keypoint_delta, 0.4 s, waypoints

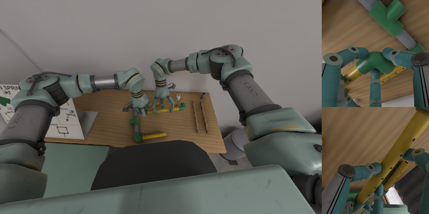R 13 529 391, 8 94 -33, 10 -33 -94, 56, tips 0 3 140, 42 31 147, -42 33 146. L -109 526 361, 3 100 -1, -99 3 14, 27, tips 0 22 145, 18 -11 146, -19 -11 146. Base. Head -7 53. Camera 603, 0 80 60, 100 0 0

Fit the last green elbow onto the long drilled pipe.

R499499500501496486498506513t500523479i494476497m506477498 L505500501518501497488501501t499490495i482505492m522510488 B500500500 E500500
